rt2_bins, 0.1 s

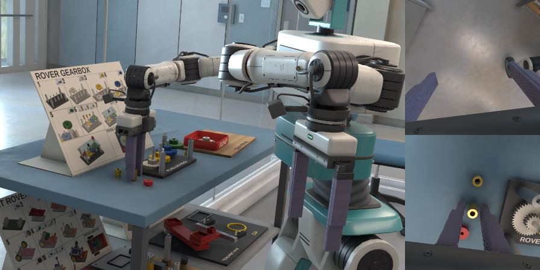R 501 -154 872, 0 0 -100, -64 -77 0, 28. L 314 517 994, 0 0 -100, 0 -100 0, 128. Base. Camera 756 1340 1351, -27 -93 -23, -96 26 8

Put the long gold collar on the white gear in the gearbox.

0 128 128 127 128 128 128 199 128 128 128 128 128 128 0 128 128 128
